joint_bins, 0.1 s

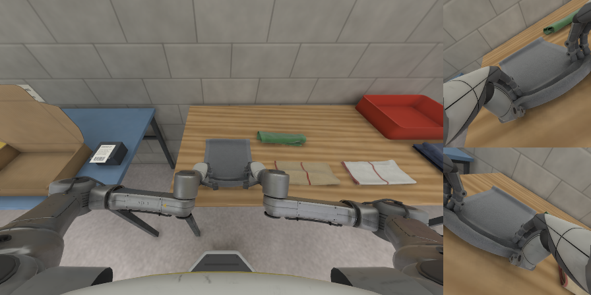R joints 27 47 -70 132 -1 -79 88, 478 -123 28, 6 14 -99, 100 2 7, 27, tips 15 29 134, 25 74 136, 7 72 135, -11 71 131. L joints 39 42 -83 130 0 -84 99, 474 62 26, 6 -14 -99, -100 3 -7, 26, tips 15 -30 134, 25 -73 136, 7 -72 135, -11 -71 132. Torso joints 748. Base. Head 0 49. Camera 133 0 644, 66 0 -75, 0 -100 0

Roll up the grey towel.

128 128 128 128 128 128 128 65 128 128 128 128 128 128 128 127 128 128 128 128 128 128 128 127 129 129 128 64 128 127 129 128 128 128 128 128 128 128 128 128 128 128 128 128 128 128
